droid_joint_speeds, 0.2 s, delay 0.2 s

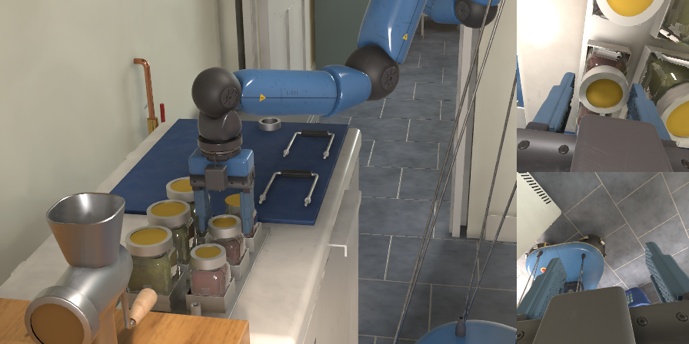R joints 18 15 88 0 -103 -18, 506 -352 85, 0 0 -100, 0 -100 0, 94. L joints 73 19 84 0 -103 43, 216 666 94, 0 0 -100, 90 44 0, 63. Torso joints 799. Base. Camera -558 1522 677, 58 -71 -40, -79 -62 -5

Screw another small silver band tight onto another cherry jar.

[0.00, 0.00, 0.01, 0.00, 0.00, 0.00, 0.00, 0.00, 0.00, 0.01, 0.00, -0.01, 0.00, 0.56, 0.000, 0.000, 0.000, 0.00]
